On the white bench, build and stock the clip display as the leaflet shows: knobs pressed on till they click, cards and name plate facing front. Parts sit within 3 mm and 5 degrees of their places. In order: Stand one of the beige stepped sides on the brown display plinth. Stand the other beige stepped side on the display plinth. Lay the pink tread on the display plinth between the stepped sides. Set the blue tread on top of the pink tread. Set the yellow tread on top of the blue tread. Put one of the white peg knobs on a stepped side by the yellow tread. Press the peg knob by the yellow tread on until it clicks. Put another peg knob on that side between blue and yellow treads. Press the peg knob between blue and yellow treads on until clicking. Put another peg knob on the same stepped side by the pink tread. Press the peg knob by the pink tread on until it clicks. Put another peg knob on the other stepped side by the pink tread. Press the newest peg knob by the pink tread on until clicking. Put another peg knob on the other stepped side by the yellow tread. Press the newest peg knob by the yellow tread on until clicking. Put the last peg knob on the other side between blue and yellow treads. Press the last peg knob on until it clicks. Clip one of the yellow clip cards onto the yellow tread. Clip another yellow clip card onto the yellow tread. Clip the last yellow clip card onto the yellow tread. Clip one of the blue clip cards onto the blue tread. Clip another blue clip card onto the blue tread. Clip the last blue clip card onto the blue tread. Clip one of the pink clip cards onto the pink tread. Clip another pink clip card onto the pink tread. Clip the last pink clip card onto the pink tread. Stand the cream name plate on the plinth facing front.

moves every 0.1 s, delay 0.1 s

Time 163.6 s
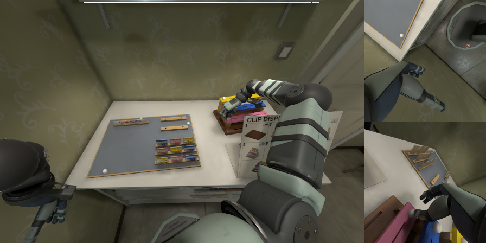C547 R565624375499600500402499479025t513520605i520558605m505558605r492534555e584550315 L421594250490555417527421445080t513510603i518411604m503410605r489410602e416510223 E474547

R500507498
R499509498
R500512498
R500514498
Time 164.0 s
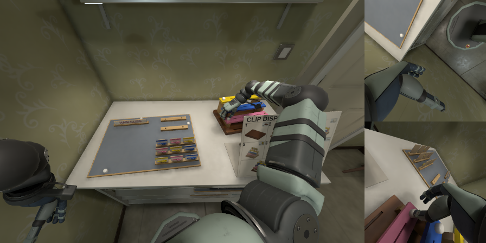C547 R565625376499600501402500479027t513519605i520558605m505558605r492534555e584552317 L421595251490555417527421445080t513510603i518411604m503410605r489410602e416510225 E474547

R500517498t500502500
R501517498t500503500
R502516498t499504500
R502512499t499505500
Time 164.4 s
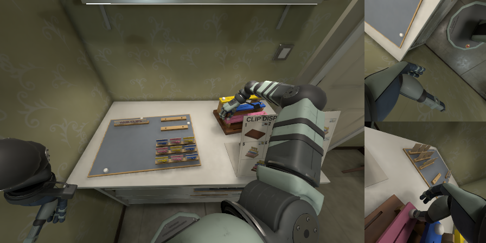C547 R565625376501600502402501479027t513518604i520558605m505558605r492534555e584551318 L421595251490555417527421444080t513510603i518411604m503410605r489410602e416510226 E474547

R502506498
R502501498t499505500
R501496498
R500493498
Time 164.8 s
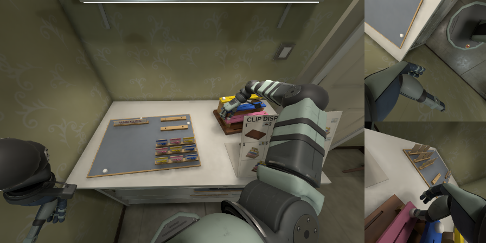C548 R566624375500600500402500479024t513522604i520558605m505558605r492534555e584550315 L421594251490555417527421445080t513510603i518411604m503410605r489410602e416510223 E474547

R499492497t500501500
Rt500498500
hold
hold
